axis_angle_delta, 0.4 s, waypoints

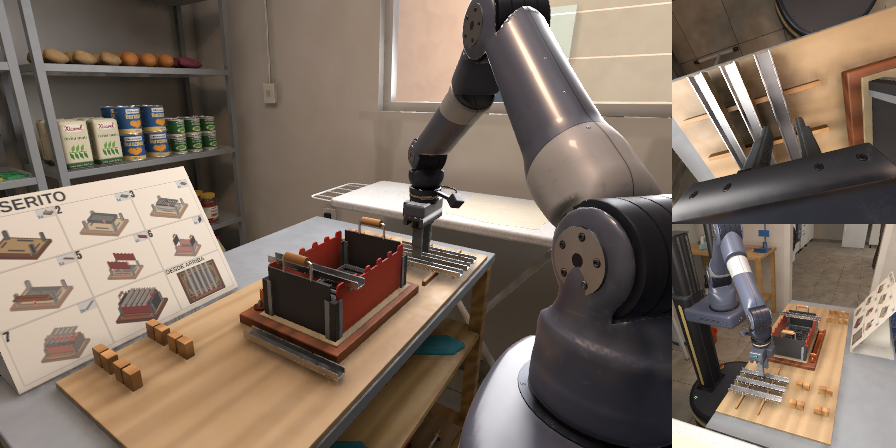R 441 -373 66, 1 1 -100, -1 100 1, 34. Base. Camera 77 462 427, 56 -77 -31, -81 -59 -1

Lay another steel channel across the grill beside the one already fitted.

position: 0.0 0.1 -3.0; rotation: -0.87 -0.50 0.02 0.5; gripper: 3.6
base: 0.0 0.0 0.0
